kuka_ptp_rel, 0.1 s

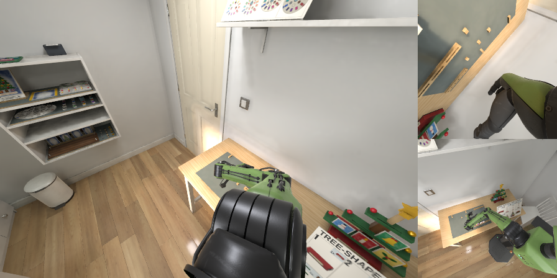R joints -20 51 79 -110 24, 96 -621 228, -98 -16 -12, 20 -90 -39, 54, tips 15 0 125, 15 94 125, 6 44 74, -10 40 66. Torso joints 894. Base. Head -60 39. Camera 93 -75 881, 39 -68 -63, -87 -50 0

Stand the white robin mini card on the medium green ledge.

PTP_REL {A1 0.06, A2 -1.01, A3 0.56, A4 -0.36, A5 4.07}
GRIP(47.4)
SET_thumb({thumb_x -0.1, thumb_y 7.0, thumb_z 0.0})
SET_index({index_x -0.1, index_y -9.4, index_z 0.0})
